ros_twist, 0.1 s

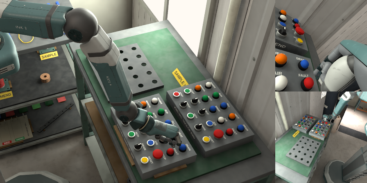R 503 -468 107, 20 -22 -95, 64 -71 30, 0, tips 21 44 80, 18 48 124, 6 44 74. Camera -113 -1072 1276, 41 56 -72, 82 -58 2

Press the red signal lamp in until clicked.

twist: {linear: {x: -0.009, y: 0.008, z: -0.051}, angular: {x: 0.00, y: -0.01, z: -0.02}}
gripper: {position: 0.000}
thumb: {thumb_x: 0.000, thumb_y: 0.000, thumb_z: 0.000}
index: {index_x: 0.000, index_y: 0.000, index_z: 0.000}
middle: {middle_x: 0.000, middle_y: 0.000, middle_z: 0.000}
